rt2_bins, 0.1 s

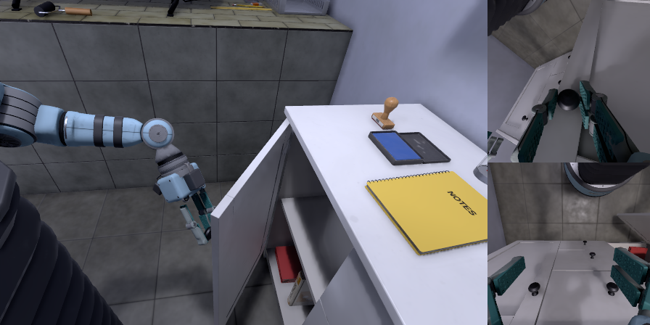R 454 -212 788, 0 0 -100, 0 100 0, 120. L 371 249 682, 38 -54 -75, 59 77 -26, 33. Camera 372 -77 1170, 16 73 -66, 99 -15 7

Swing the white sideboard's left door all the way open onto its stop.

0 128 128 128 128 128 128 0 120 136 128 129 127 121 255
